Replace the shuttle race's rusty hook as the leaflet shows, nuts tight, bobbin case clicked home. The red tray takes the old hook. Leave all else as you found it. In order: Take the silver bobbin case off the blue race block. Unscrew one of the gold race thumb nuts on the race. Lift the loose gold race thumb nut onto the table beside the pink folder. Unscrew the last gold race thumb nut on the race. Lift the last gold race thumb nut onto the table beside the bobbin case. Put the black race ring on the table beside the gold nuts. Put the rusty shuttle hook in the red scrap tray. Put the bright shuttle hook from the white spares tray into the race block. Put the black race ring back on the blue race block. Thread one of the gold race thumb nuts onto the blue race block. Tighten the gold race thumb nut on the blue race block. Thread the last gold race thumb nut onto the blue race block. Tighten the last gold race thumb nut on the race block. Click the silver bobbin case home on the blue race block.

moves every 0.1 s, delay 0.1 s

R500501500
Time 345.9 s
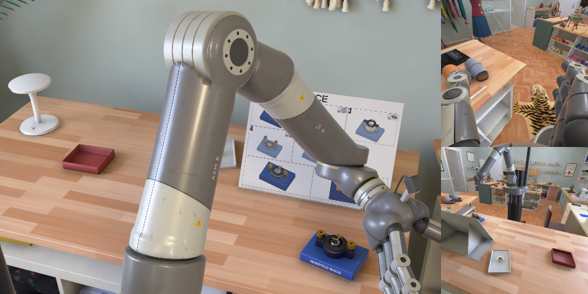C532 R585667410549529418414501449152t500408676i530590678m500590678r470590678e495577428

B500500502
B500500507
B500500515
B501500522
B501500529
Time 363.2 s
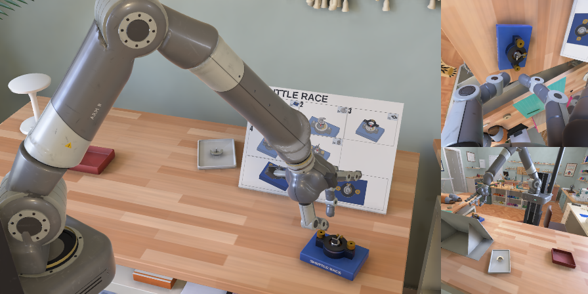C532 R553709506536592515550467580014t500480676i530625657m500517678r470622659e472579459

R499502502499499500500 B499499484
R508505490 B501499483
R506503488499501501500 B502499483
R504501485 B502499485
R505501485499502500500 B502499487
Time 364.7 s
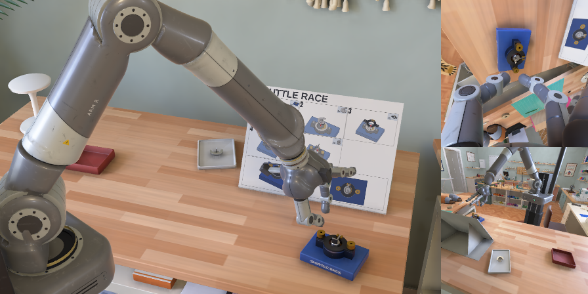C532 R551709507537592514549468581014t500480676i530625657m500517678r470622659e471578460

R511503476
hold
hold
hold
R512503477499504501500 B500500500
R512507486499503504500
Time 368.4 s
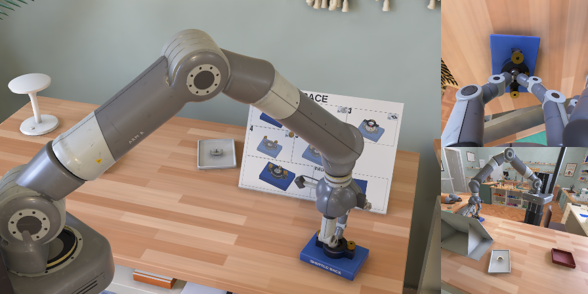C532 R562731512506600508554490583007t500484676i530625657m500514679r470621660e497604466

R502503500499500501500t500499500m500494499
R503503501t500507497i500497503m500490495r500502498
Rt500515494i500493506m500479489r500499501
Rt500521490i500493506m500471483r500495504
Ri500492506r500493505
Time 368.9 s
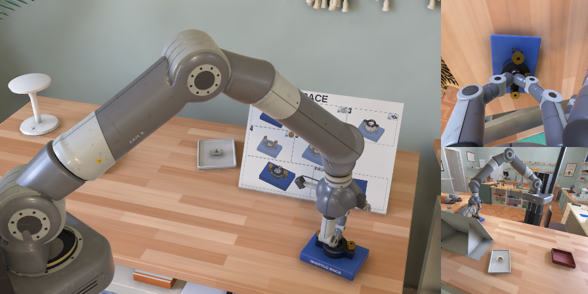C532 R561732512505600507554491583000t500487675i530621661m500507677r470619662e497605466

Rt500519491i500492506r500492506
R503501501i500492506r500492505
R503499501i500492505r500492505
R503496501i500492505r500493504
R503495501i500492505r500493504
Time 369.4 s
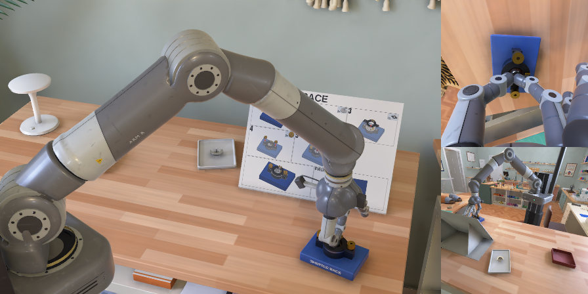C532 R561731512505600507554491583000t500487675i530608669m500507677r470607671e497604466

R502495500i500492505r500494503
R502491500r500494503
R502486501
R503484501i500499500r500495502
R503485501
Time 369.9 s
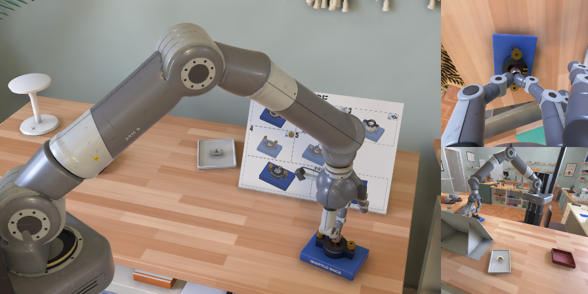C532 R561724512505600507554491583000t500487675i530600675m500507677r470599675e495601465

R502492500
Ri500497501
R503502501
Ri500496501r500499500
hold
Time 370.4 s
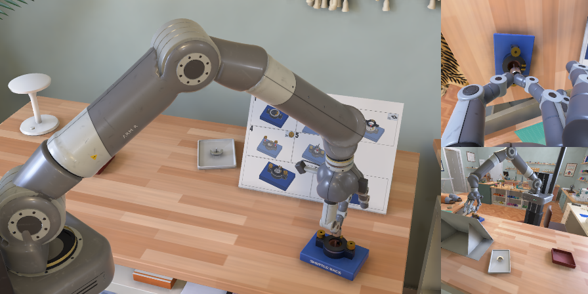C532 R561721512505600507554491583000t500487675i530597675m500507677r470595676e493599465

hold
R493502506
R481502513
R469501520500500500500
R461502524
R460511523500500500500
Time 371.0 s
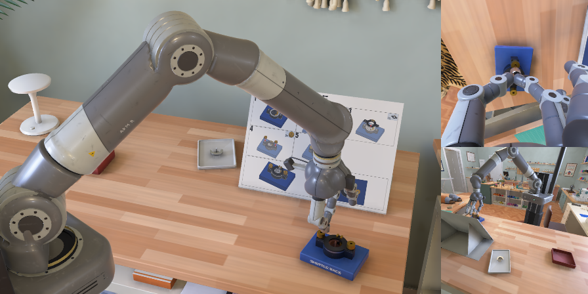C532 R553721517505600508554491583000t500487675i530594676m500507677r470594676e489595467

R465522521
R481534513501500501500
R495540504
R502534500
R503523500
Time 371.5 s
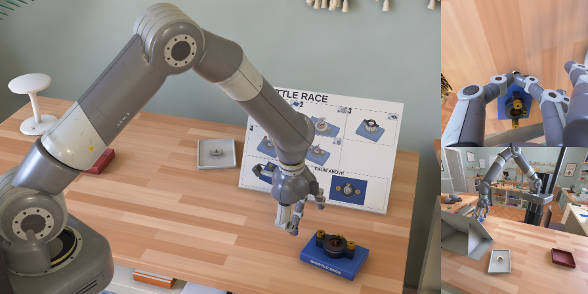C532 R538734526506599509555490583000t500487675i530594676m500507677r470594676e487595473

R502515500
R502511500t500514494m500478489
Rt500505498m500492497
Rt500499500m500501500
R501500500t500498500m500502500
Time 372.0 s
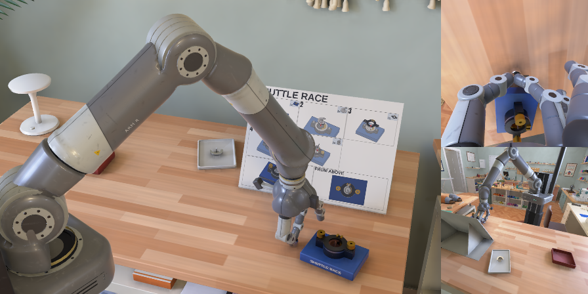C532 R538741526505599509555490583000t500487675i530594676m500508677r470594676e491600474

R501500500t500497500m500503500
R502501500t500496499m500503499
Rt500494500i500513493m500507500r500514493
Ri500520489r500520489
Rt500497501i500518490m500505501
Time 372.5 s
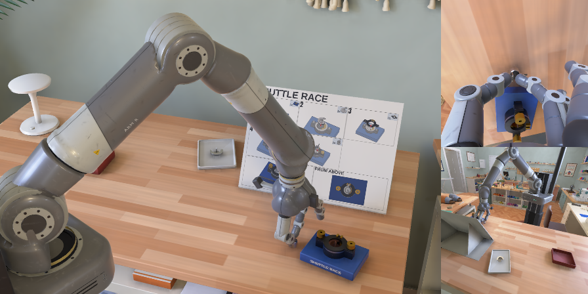C532 R538740526505599509555489583007t500482675i530597675m500513677r470597675e490599474

R502500500i500516489m500503501r500514490
R502490500i500511492r500511492
R502480500499503501500t500496500i500509493m500506500r500509493
R504475499500519502500t500495500r500506495
R507476498501536504500
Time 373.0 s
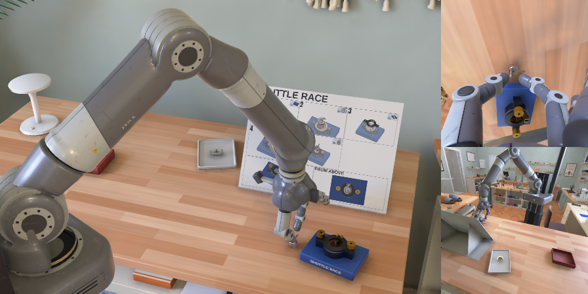C532 R538735526505599509556490582017t500479676i530623659m500519678r470621660e488596473

R508483498501546505500
R509491497501550505500
R509496498501551505500
R509497498501551505500
R509499497501551504500
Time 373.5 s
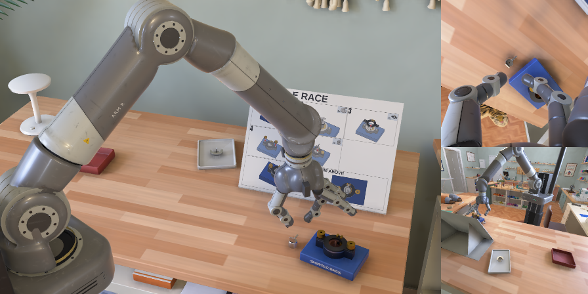C532 R541726524505600507599495510026t500474676i530624657m500523678r470624657e481592480

R509499498500551504500
R508500498500551504500
R509501498500551504500
R509502497500551503500
R509502497500551503500
